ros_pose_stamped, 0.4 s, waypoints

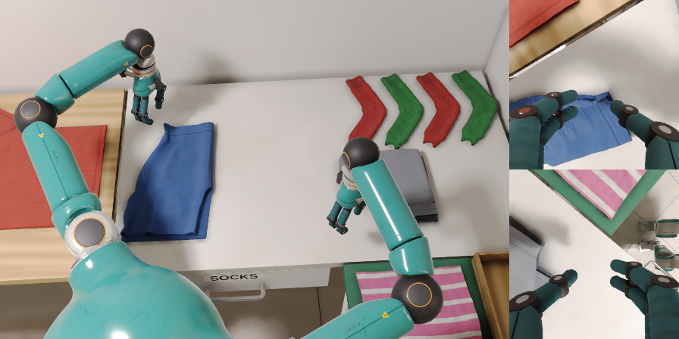R 549 -121 127, 0 0 -100, -100 8 0, 41, tips 0 -30 146, 12 28 147, -12 28 146. L 500 488 98, -3 -1 -100, 97 22 -3, 40, tips 0 29 146, 12 -29 147, -12 -29 147. Base. Camera -172 -493 1377, 44 40 -80, 65 -76 -2
right_pose: {position: {x: 0.5490, y: -0.1207, z: 0.1272}, orientation: {x: 0.678, y: -0.735, z: 0.000, w: 0.002}}
right_gripper: {position: 0.0410}
right_thumb: {thumb_x: 0.0000, thumb_y: -0.0299, thumb_z: 0.1456}
right_index: {index_x: 0.0115, index_y: 0.0284, index_z: 0.1469}
right_middle: {middle_x: -0.0115, middle_y: 0.0279, middle_z: 0.1462}
left_pose: {position: {x: 0.5002, y: 0.4883, z: 0.0984}, orientation: {x: -0.622, y: -0.782, z: 0.014, w: 0.010}}
left_gripper: {position: 0.0405}
left_thumb: {thumb_x: 0.0000, thumb_y: 0.0290, thumb_z: 0.1455}
left_index: {index_x: 0.0115, index_y: -0.0285, index_z: 0.1469}
left_middle: {middle_x: -0.0115, middle_y: -0.0286, middle_z: 0.1470}
base: {forward: 0.0000, left: 0.0000, turn_left: 0.000}

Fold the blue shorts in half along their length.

right_gripper: {position: 0.0398}
right_thumb: {thumb_x: 0.0000, thumb_y: -0.0296, thumb_z: 0.1450}
right_index: {index_x: 0.0115, index_y: 0.0279, index_z: 0.1463}
right_middle: {middle_x: -0.0115, middle_y: 0.0275, middle_z: 0.1461}
left_pose: {position: {x: 0.5171, y: 0.4712, z: 0.1029}, orientation: {x: -0.423, y: -0.906, z: 0.009, w: -0.024}}
left_gripper: {position: 0.0412}
left_thumb: {thumb_x: 0.0000, thumb_y: 0.0293, thumb_z: 0.1456}
left_index: {index_x: 0.0115, index_y: -0.0284, index_z: 0.1470}
left_middle: {middle_x: -0.0115, middle_y: -0.0285, middle_z: 0.1471}
